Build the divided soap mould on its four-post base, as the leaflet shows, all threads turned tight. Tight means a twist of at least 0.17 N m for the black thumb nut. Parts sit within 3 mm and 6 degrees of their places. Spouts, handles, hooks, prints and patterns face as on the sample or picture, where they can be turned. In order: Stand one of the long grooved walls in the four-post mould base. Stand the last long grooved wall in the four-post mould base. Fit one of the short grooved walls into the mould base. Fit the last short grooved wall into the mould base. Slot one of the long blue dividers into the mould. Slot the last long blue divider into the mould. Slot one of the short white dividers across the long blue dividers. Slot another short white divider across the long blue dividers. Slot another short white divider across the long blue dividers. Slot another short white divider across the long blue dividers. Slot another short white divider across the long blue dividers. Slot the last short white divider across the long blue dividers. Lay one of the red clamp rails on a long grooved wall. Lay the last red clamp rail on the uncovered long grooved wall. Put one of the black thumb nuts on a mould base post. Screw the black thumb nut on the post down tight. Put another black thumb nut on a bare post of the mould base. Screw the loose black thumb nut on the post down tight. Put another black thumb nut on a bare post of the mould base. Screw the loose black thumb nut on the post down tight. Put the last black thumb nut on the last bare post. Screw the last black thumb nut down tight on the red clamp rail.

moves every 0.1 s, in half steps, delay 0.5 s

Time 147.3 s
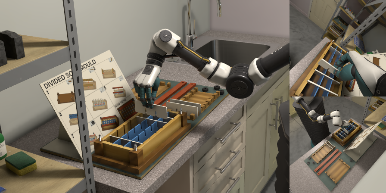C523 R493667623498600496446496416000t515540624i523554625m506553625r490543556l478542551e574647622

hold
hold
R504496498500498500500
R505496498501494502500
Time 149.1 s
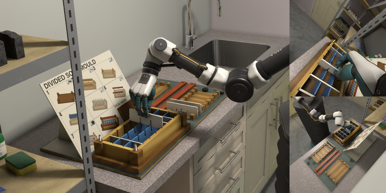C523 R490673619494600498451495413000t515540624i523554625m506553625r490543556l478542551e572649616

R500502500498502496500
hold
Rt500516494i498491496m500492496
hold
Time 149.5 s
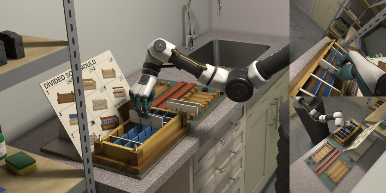C523 R490673619495600497451495413000t515540624i523554625m506553625r490543556l478542551e572648616

hold
R501510497
R501522497
R503534497
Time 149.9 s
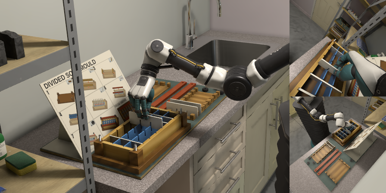C523 R489675619498600496451495413000t515540624i523554625m506553625r490543556l478542551e571647616

R503536497
R503530497
R501518497t500512496i499494498m499494498
R501508497t500504499i500498499m500498499
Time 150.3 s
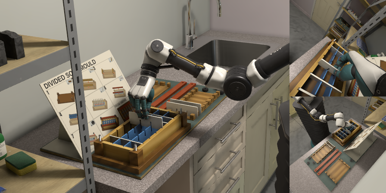C523 R489675619498600496451495413000t514540624i523553625m507553625r490543556l478542551e571647616

Rt500499500i500501500m500501500
Rt500497500i500503500m500503500
R503498497t500495500i500505500m500505500
Rt500494500i500506500m500507499r500498504l501498503
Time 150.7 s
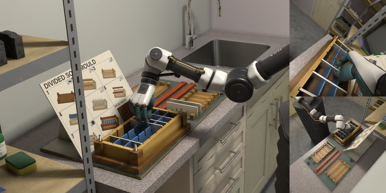C523 R489683619498600496451495413000t514540624i523553625m507553625r490543556l478542551e572649615

Rt500496500i500504500m500505499r500499503l500499503
Rt500499500r500498507l501498505
R502490499r500499504l500499503
R502478499r500500504
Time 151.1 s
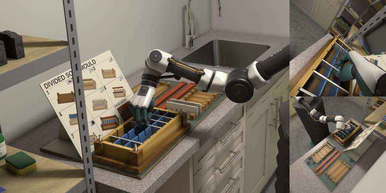C523 R489684619498600496451495413002t515538624i523555625m507555626r490543556l478542551e572649615

R507466506r500500502l500500502
R517460519r500500502
R534462542502502499500r500500502
R549470565r500500502l501500502
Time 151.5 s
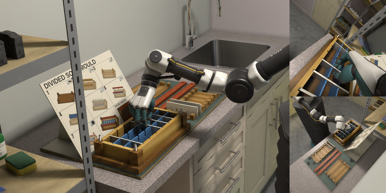C523 R489684619498600496451495413013t515533624i523561625m507561625r490542560l478540554e572649615

R560482580r500499501
R565492589r500499501
R566500589
R566502587
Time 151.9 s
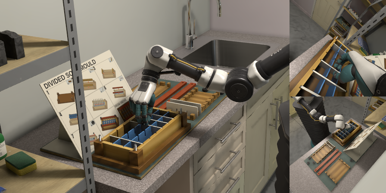C523 R490679621498600496451495413013t515533624i523561625m507561625r490541564l478540558e572648617

R565504585
R566504587
R566504589
R566504587
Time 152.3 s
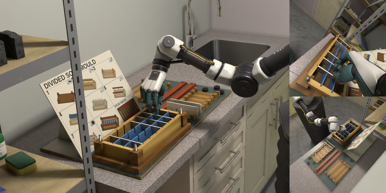C523 R501676636498600497450496414013t515533624i523561625m507561625r490540566l479539559e581649630

R560506580
R554506570
R539510548
R522512525
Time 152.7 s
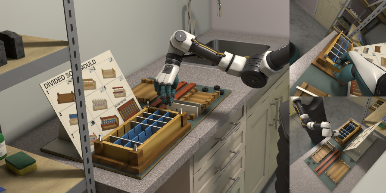C523 R514677655498600497450496414013t515533624i523561625m507561625r490540566l479539559e593647644

R508510507
R502504499
hold
hold
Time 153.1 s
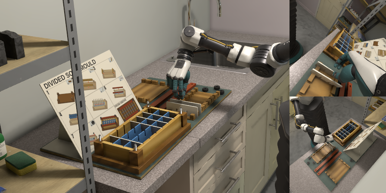C523 R526679672498600496450496414013t515533624i523561625m507561625r490540566l479539559e603641654

hold
R504504498500502500500
R504514498
R504522498
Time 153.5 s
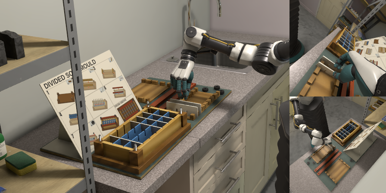C523 R529681676498600496450496414013t515533624i523561625m507561625r490540566l479539559e604640655

R503524497t500505500i500496500m499496500
R503522497
R501516497t500505500i500496500m500496500
R502506499t500505500i500496500m500496500
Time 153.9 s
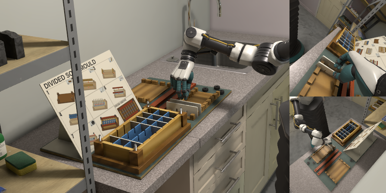C523 R529682676498600496449496414013t515533624i523561625m507561625r490540566l479539559e604640655

Rt500505500i500496500m500496500
Rt500502500i500495500m500496500
Rt501505498i500499499m500499499
Rt501512496i499496498m500497498r500500498l500500498
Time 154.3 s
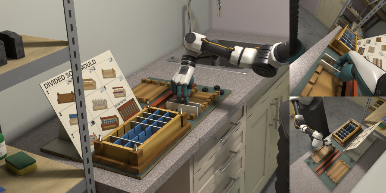C523 R529687676498600496449496414007t515536625i524558625m506558625r490540566l479539559e604642654

R503490497t502519493i498494497m499495497r500500497
R502476495t502518493i498492497m499493497l501500497
R501458493i498491496m499492496r500500497
R499442487501502502500r500500497l501500498
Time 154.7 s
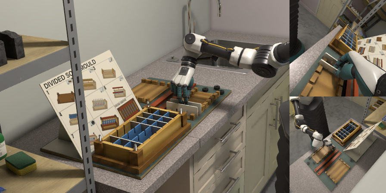C523 R529688676498600496449496414001t515539625i524555626m506555625r490540566l479539559e603642654

R491430471i498491497l500500498
R479426448500504500500r500500497l500500498
R465432428
R456444417500504500500r500501497l500501498
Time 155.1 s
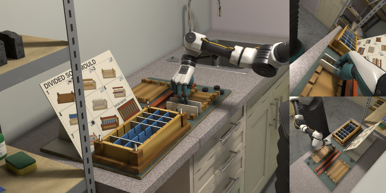C523 R529686676498600496449496414000t515542624i524555625m506556625r490540563l479540557e604642654

R448458414500504500500
R443470412500504500500
R443478412500504500500r499501498l500501498
R440484411
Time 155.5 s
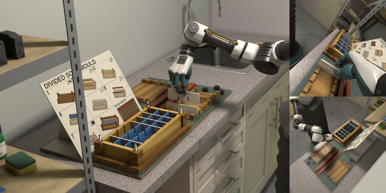C523 R526673669498600497448496415000t515541624i524555625m506555625r490540560l479540554e606640656

R439488413500502500500
R438492412r500502499
R436498412
R437500414
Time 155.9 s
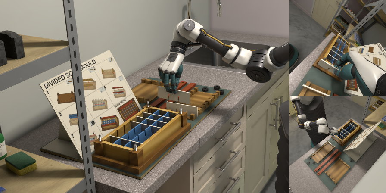C523 R515665652498600497445496416000t515541624i523555626m506555625r490541558l479541553e597645649

R438502416
R435506415501498502500
R442508425501496502500
R453508440
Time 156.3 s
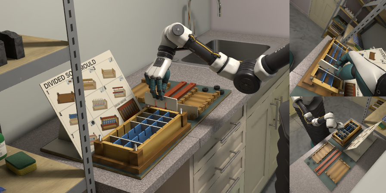C523 R502664634498600497444496417000t515541624i523555626m506555625r490542556l478541551e583648633

R471512460500498500500
R486516480
R498514495
R502506499
